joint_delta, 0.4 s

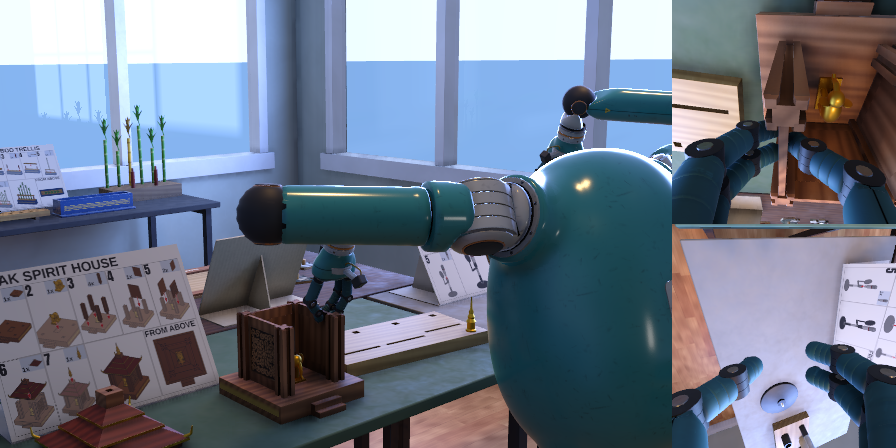R joints 70 111 -42 125 -84 84 -142, 393 -413 325, 34 -16 -93, 94 4 34, 35, tips 0 -26 146, 12 26 146, -12 25 146. L joints 73 80 -64 131 -111 75 162, 426 243 157, 34 -2 -94, 0 100 -3, 1, tips 0 9 145, 12 -9 146, -12 -9 147. Torso joints 473. Camera -867 1232 638, 77 -61 -18, -62 -78 -1

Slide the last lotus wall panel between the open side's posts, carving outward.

R501501501500501500500501t500499500i500501500m500499500 L500501500501500500500505t500503500i500497500m500497500
